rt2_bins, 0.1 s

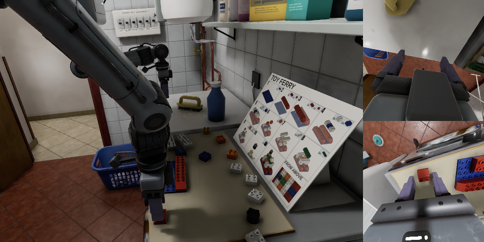R 194 -435 53, 0 1 -100, 15 99 0, 45. L 294 260 137, 0 0 -100, 0 -100 0, 94. Base. Camera 205 -878 474, 13 91 -40, 98 -17 -7

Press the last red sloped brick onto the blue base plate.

0 128 129 122 128 128 128 133 128 128 128 128 128 128 0 128 128 128
